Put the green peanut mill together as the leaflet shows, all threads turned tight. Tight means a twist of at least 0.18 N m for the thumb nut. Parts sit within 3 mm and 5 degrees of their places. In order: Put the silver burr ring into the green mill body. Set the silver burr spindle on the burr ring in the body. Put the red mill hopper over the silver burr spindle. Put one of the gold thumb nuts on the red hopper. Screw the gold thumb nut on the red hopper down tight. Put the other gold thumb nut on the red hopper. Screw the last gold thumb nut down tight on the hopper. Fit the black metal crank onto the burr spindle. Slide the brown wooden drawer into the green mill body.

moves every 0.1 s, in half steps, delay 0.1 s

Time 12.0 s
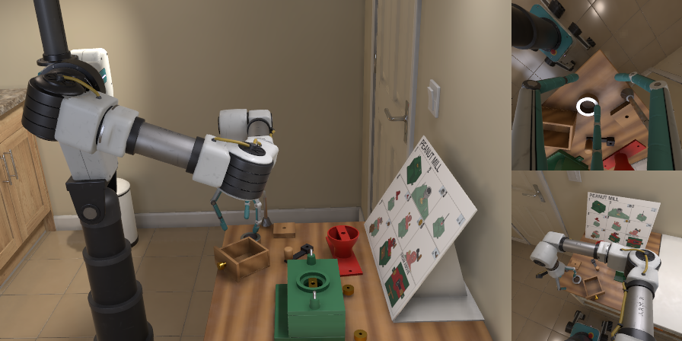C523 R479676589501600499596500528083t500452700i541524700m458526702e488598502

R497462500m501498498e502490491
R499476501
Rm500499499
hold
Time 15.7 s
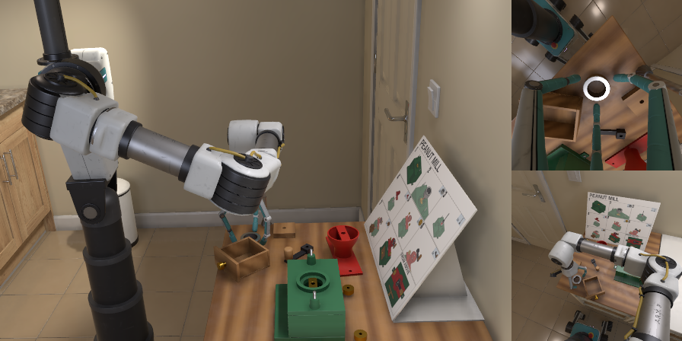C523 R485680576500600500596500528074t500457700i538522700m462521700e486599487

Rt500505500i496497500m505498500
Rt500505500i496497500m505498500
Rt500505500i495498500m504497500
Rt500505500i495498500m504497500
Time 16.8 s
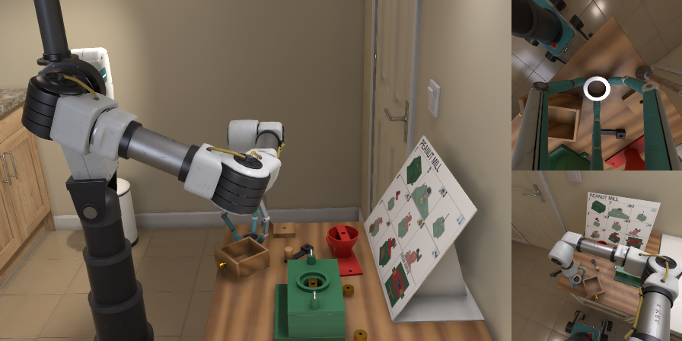C523 R485680576500600500596500527051t500469700i528516700m472516700e486599487

R497462503t500521494
R497430503500506500500i473484491m527483491
R499400501500512500500e512464495
R499382499500518500500
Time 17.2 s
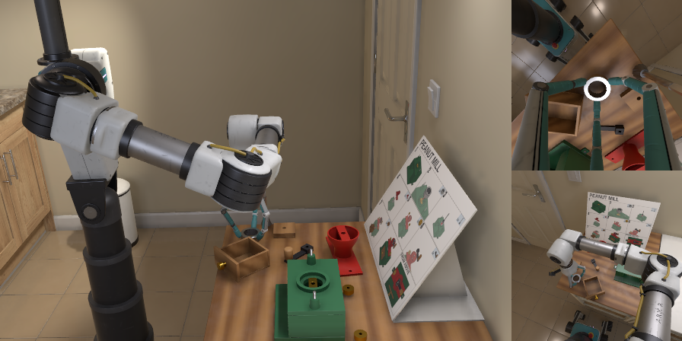C523 R485675576500600500596500527049t500471699i527517700m472516700e487596487

R501374496500522500500
R507382480497526500500
R522400452497530500500
R536428422500530500500
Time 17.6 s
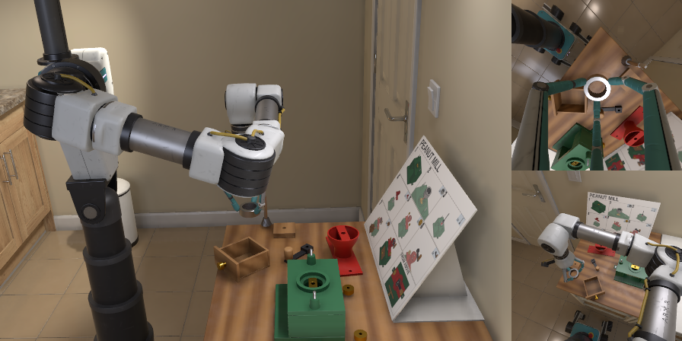C523 R485654575500600501599500514049t500471699i527516700m472516700e490588486

R546460401500528500500
R551482390500524500500
R552494388499524501500
R552498388499522501500
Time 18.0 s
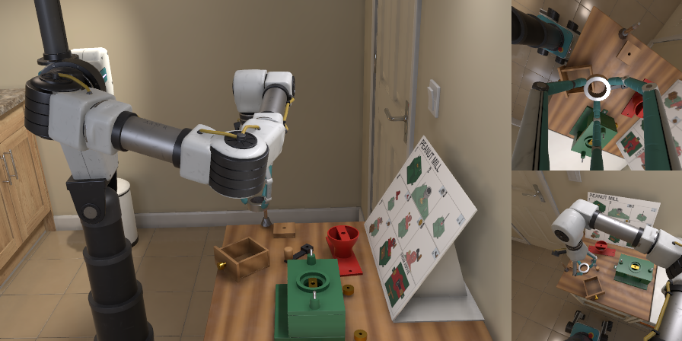C523 R493645559500600501600500497049t500471699i527517700m472516700e486583471

R552498388499524499500
R552498388499524499500
R552496388499524499500
R552498388499522499500
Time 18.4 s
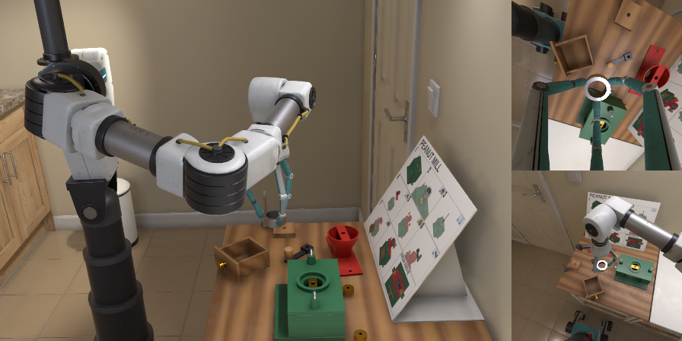C523 R503645538500600500598500482049t500471699i527516700m472516700e478581453

R554496387499522499500
R554496387499524499500
R554496387499524499500
R548510396499524499500
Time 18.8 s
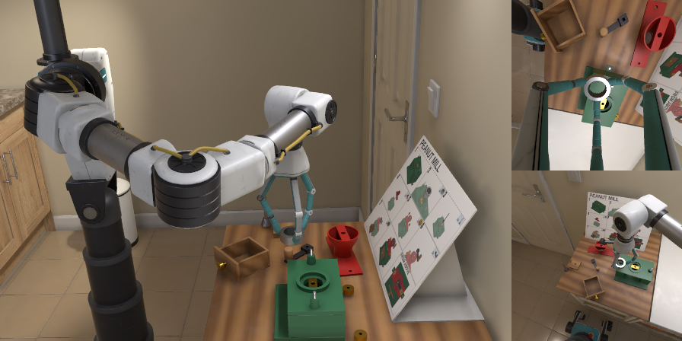C523 R513645518500600500595500468049t500471699i527516700m472516700e469578441

R541530410500524500500
R528546436500522500500
R515552465
R504542490499508499500
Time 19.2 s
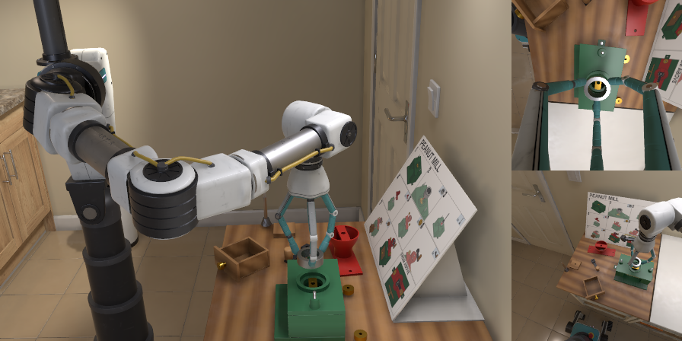C523 R521650500500600501589501455049t500471699i527517700m472516700e462579434

R499524501t500519495m528484490
hold
hold
hold
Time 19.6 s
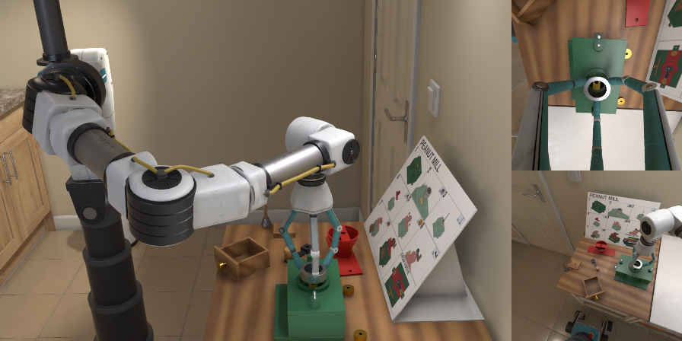C523 R522656499500600500587500451049t500471699i527516700m473517699e461581434

Ri472485490
hold
hold
hold
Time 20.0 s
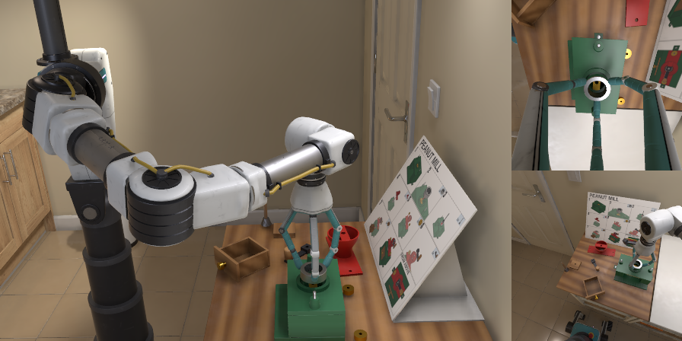C523 R522656499500600500587500452049t500471699i527516699m472516699e461581434

hold
R497502503
R496508504
R494514503
R496514502
R496516502
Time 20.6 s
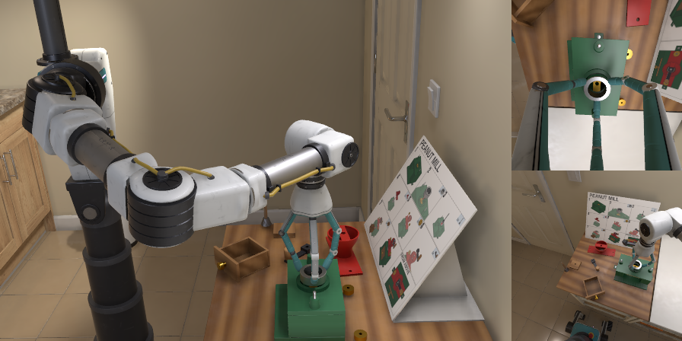C523 R521658499500600500587500452049t500471699i527516699m472516699e461581434

R497514503
R497510503
hold
R499498501
